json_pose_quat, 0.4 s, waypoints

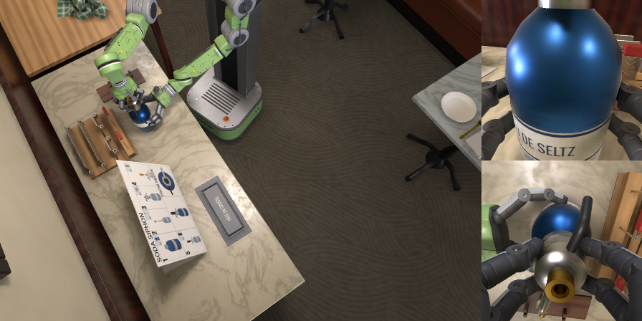R 602 33 1010, -1 0 -100, 99 -17 -1, 30, tips 20 -23 145, 18 23 145, -18 21 145, -18 -23 145. L 595 35 887, 97 -16 -17, -16 -99 0, 82, tips 18 49 147, 18 -49 147, -18 -49 147, -18 50 147. Base. Camera 872 798 2180, -27 -20 -94, -60 80 0
{"right": {"position": [0.602, 0.033, 1.010], "rotation": [0.002, -0.763, -0.646, 0.003], "gripper": 0.030, "thumb": [0.020, -0.023, 0.145], "index": [0.018, 0.023, 0.145], "middle": [-0.018, 0.021, 0.145], "ring": [-0.018, -0.023, 0.145]}, "left": {"position": [0.595, 0.035, 0.887], "rotation": [0.053, 0.762, -0.061, 0.642], "gripper": 0.082, "thumb": [0.018, 0.049, 0.147], "index": [0.018, -0.049, 0.147], "middle": [-0.018, -0.049, 0.147], "ring": [-0.018, 0.050, 0.147]}, "base": [0.000, 0.000, 0.000]}

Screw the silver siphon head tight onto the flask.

{"right": {"position": [0.602, 0.033, 1.027], "rotation": [0.002, -0.762, -0.648, 0.003], "gripper": 0.036, "thumb": [0.020, -0.025, 0.145], "index": [0.018, 0.027, 0.145], "middle": [-0.018, 0.024, 0.145], "ring": [-0.018, -0.026, 0.145]}, "left": {"position": [0.596, 0.035, 0.887], "rotation": [0.050, 0.767, -0.060, 0.637], "gripper": 0.067, "thumb": [0.018, 0.029, 0.145], "index": [0.017, -0.013, 0.141], "middle": [-0.018, -0.012, 0.141], "ring": [-0.019, 0.012, 0.141]}}
